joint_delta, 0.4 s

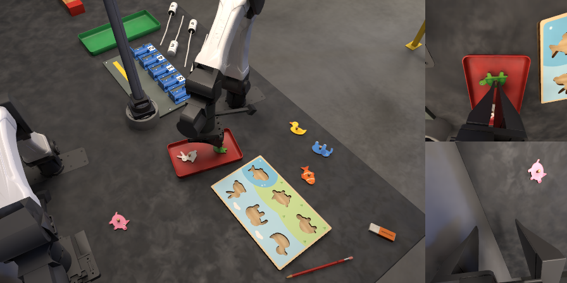R joints 2 27 72 84 92 -2, 397 -296 970, -4 -3 -100, -6 100 -3, 75. L joints 52 -6 131 55 90 -56, 215 162 882, 0 -1 -100, 95 -30 1, 6. Camera 751 -123 1697, -54 26 -80, 44 90 0

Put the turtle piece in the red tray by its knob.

L501501503496500500513
